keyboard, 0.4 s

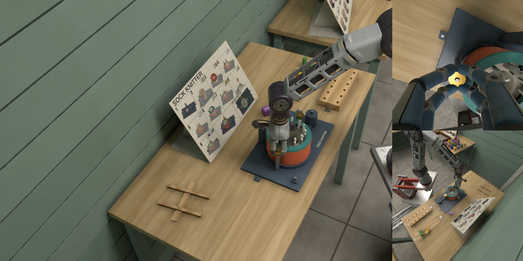R 169 1204 1027, 1 100 0, 14 -1 99, 1, tips 19 -10 145, 18 7 145, -18 7 146, -18 -8 145. Camera 1335, -7 72 69, 99 10 0

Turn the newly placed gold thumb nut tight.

> r26 q8 z36 thumb 0 -7 1 index 0 10 1 middle 0 10 1 ring 0 -9 1
